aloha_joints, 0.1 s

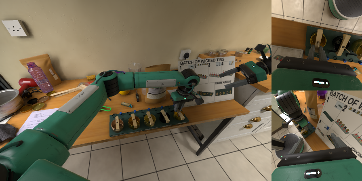R joints -61 135 54 72 164 -69 98, 697 -265 233, 3 77 -64, 100 -4 0, 100. L joints 86 5 -86 78 -95 93 -78, 604 -81 57, 0 0 -100, -49 87 0, 15. Torso joints 464. Base. Head 18 38. Camera 138 25 517, 75 24 -62, 31 -95 0
[1.505, 0.093, -1.495, 1.363, -1.651, 1.622, -1.361, 0.13, -1.060, 2.349, 0.934, 1.257, 2.859, -1.211, 1.716, 0.91, 0.464, 0.000, 0.000, 0.000, 0.313, 0.662]

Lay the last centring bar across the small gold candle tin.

[1.504, 0.092, -1.496, 1.363, -1.651, 1.622, -1.361, 0.27, -1.060, 2.350, 0.934, 1.256, 2.859, -1.211, 1.716, 0.91, 0.464, 0.000, 0.000, 0.000, 0.311, 0.663]
